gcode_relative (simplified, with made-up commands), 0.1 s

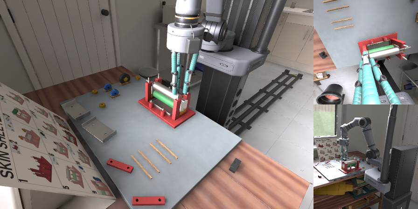R 523 151 165, 0 1 -100, 52 -85 -1, 28. Base. Camera 914 474 467, -54 -60 -60, -76 65 3

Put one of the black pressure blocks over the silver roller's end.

G91 G1 X0.2 Y-0.2 Z-4.2 A-0.3 B-0.2 C0.5 S17.1
